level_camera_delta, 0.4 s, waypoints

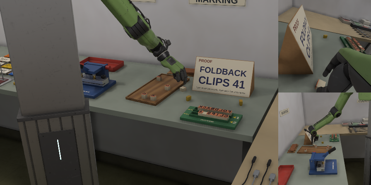R 159 761 1824, 24 96 16, 62 -2 -79, 16, tips 15 25 125, 15 69 125, 6 44 74, -10 40 66. Base. Camera 813, -3 41 91, 100 6 0

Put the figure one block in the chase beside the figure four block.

R508512496500500501501t500500500i500500500m500500500r500501499 B500500500
